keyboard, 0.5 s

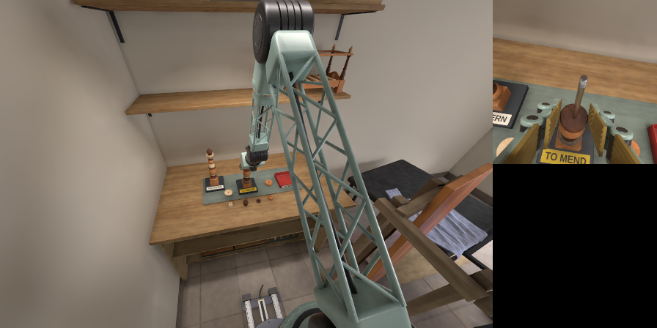R 3 722 863, -14 77 63, 97 0 22, 47. Base. Camera 934, 0 63 78, 100 0 0

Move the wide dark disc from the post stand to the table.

> r32 x8
